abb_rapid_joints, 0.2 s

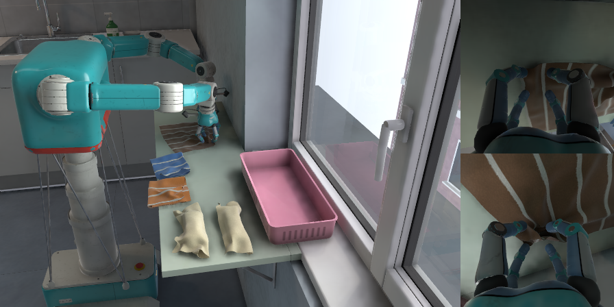R joints 88 13 -87 62 94 -66 33, 507 45 28, 3 16 -99, 85 52 11, 46, tips 0 -30 123, 28 0 122, 0 29 123, -28 0 122. L joints 75 54 -81 84 -86 69 0, 523 246 27, 0 -15 -99, 72 -68 10, 44, tips 0 29 123, 30 0 123, 0 -28 123, -28 0 123. Torso joints 383. Base. Camera 376 -1494 768, 12 88 -47, 99 -14 -1
T_ROB_R: MoveAbsJ [88.2,13.5,-86.7,62.2,94.0,-66.3,32.9], vmax, fine, tool0;
T_ROB_R: g_MoveTo 45.7;
T_ROB_R: Set_thumb [0.0,-30.4,122.7];
T_ROB_R: Set_index [27.6,0.0,122.2];
T_ROB_R: Set_middle [0.0,28.6,122.6];
T_ROB_R: Set_ring [-27.8,0.0,122.4];
T_ROB_L: MoveAbsJ [74.6,54.1,-80.5,84.2,-85.6,68.7,-0.3], vmax, fine, tool0;
T_ROB_L: g_MoveTo 44.1;
T_ROB_L: Set_thumb [0.0,29.2,122.9];
T_ROB_L: Set_index [29.5,0.0,123.1];
T_ROB_L: Set_middle [0.0,-28.4,122.8];
T_ROB_L: Set_ring [-28.4,0.0,122.8];
Set_torso [383.2];
Set_base [0.0,0.0,0.0];

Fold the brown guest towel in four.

T_ROB_R: MoveAbsJ [88.3,13.6,-86.6,62.2,94.1,-66.4,32.8], vmax, fine, tool0;
T_ROB_R: g_MoveTo 51.5;
T_ROB_R: Set_thumb [0.0,-33.1,123.8];
T_ROB_R: Set_index [33.1,0.0,123.1];
T_ROB_R: Set_middle [0.0,31.6,123.6];
T_ROB_R: Set_ring [-31.8,0.0,123.4];
T_ROB_L: MoveAbsJ [74.7,54.0,-80.4,83.8,-85.4,68.9,-0.6], vmax, fine, tool0;
T_ROB_L: g_MoveTo 51.5;
T_ROB_L: Set_thumb [0.0,32.5,123.8];
T_ROB_L: Set_index [32.3,0.0,123.7];
T_ROB_L: Set_middle [0.0,-32.6,123.3];
T_ROB_L: Set_ring [-32.8,0.0,123.4];
Set_base [-0.2,0.0,0.0];
